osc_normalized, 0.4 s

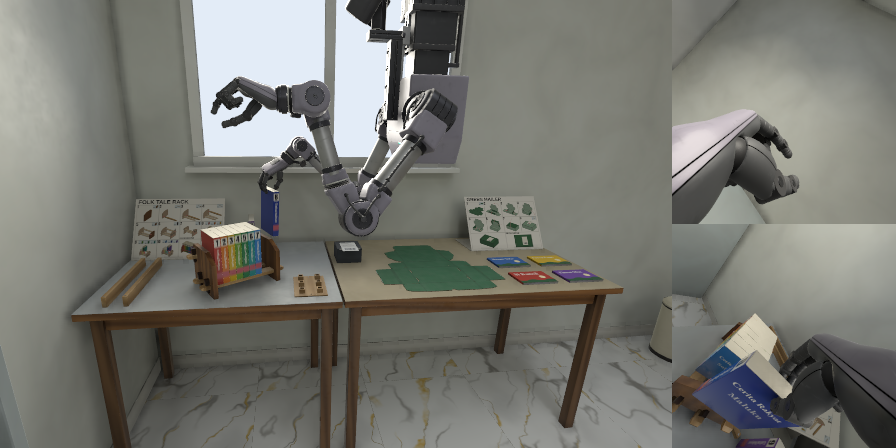R 534 -288 1150, 20 -20 -96, 87 49 8, 21, tips 14 29 124, 22 65 125, 5 65 125, -12 43 56, -28 40 51. L 578 316 1442, 78 12 -62, -63 11 -77, 12, tips 15 -27 124, 22 -65 125, 5 -43 74, -11 -40 66, -27 -38 59. Base. Camera 375 1206 1438, -8 -96 -28, -100 8 2

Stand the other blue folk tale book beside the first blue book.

[0.165, 0.310, -0.209, 0.029, -0.048, 0.138, 0.87, 0.000, 0.000, 0.000, 0.000, 0.000, 0.000, 0.000, 0.000, 0.000, 0.000, 0.000, 0.000, 0.000, 0.000, 0.000, 0.000, 0.000, 0.000, 0.000, 0.000, 0.000, 0.74, 0.000, 0.000, 0.000, 0.000, 0.000, 0.000, 0.000, 0.000, 0.000, 0.000, 0.000, 0.000, 0.000, 0.000, 0.000, 0.000, 0.000, 0.000]
